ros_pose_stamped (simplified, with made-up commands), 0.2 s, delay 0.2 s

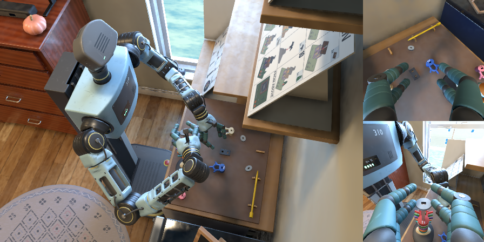R 371 -83 1176, -42 82 -39, 89 46 1, 26, tips 19 -21 131, 19 22 131, -19 23 131, -19 -23 131. L 478 17 927, 52 -37 -76, -58 -81 0, 57, tips 19 37 131, 19 -36 131, -19 -36 131, -19 36 131. Base. Camera 589 -631 2257, -19 47 -87, 97 24 -8
right_pose: {position: {x: 0.3711, y: -0.0827, z: 1.1765}, orientation: {x: -0.432, y: -0.714, z: -0.290, w: 0.468}}
right_gripper: {position: 0.0262}
right_thumb: {thumb_x: 0.0190, thumb_y: -0.0208, thumb_z: 0.1310}
right_index: {index_x: 0.0186, index_y: 0.0216, index_z: 0.1309}
right_middle: {middle_x: -0.0186, middle_y: 0.0229, middle_z: 0.1315}
right_ring: {ring_x: -0.0186, ring_y: -0.0226, ring_z: 0.1313}
left_pose: {position: {x: 0.4775, y: 0.0170, z: 0.9274}, orientation: {x: 0.895, y: -0.285, z: 0.327, w: 0.105}}
left_gripper: {position: 0.0568}
left_thumb: {thumb_x: 0.0186, thumb_y: 0.0366, thumb_z: 0.1312}
left_index: {index_x: 0.0186, index_y: -0.0364, index_z: 0.1310}
left_middle: {middle_x: -0.0186, middle_y: -0.0360, middle_z: 0.1307}
left_ring: {ring_x: -0.0186, ring_y: 0.0362, ring_z: 0.1309}
base: {forward: 0.0000, left: 0.0000, turn_left: 0.000}

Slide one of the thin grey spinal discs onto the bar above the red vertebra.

right_pose: {position: {x: 0.3704, y: -0.0801, z: 1.1741}, orientation: {x: -0.433, y: -0.713, z: -0.291, w: 0.469}}
right_gripper: {position: 0.0264}
right_thumb: {thumb_x: 0.0189, thumb_y: -0.0209, thumb_z: 0.1310}
right_middle: {middle_x: -0.0186, middle_y: 0.0041, middle_z: 0.1255}
right_ring: {ring_x: -0.0186, ring_y: -0.0033, ring_z: 0.1243}
left_pose: {position: {x: 0.4777, y: 0.0167, z: 0.9273}, orientation: {x: 0.895, y: -0.285, z: 0.327, w: 0.105}}
left_gripper: {position: 0.0569}
left_thumb: {thumb_x: 0.0186, thumb_y: 0.0367, thumb_z: 0.1312}
left_index: {index_x: 0.0186, index_y: -0.0365, index_z: 0.1310}
left_middle: {middle_x: -0.0186, middle_y: -0.0361, middle_z: 0.1307}
left_ring: {ring_x: -0.0186, ring_y: 0.0361, ring_z: 0.1308}
base: {forward: 0.0000, left: -0.0001, turn_left: 0.000}
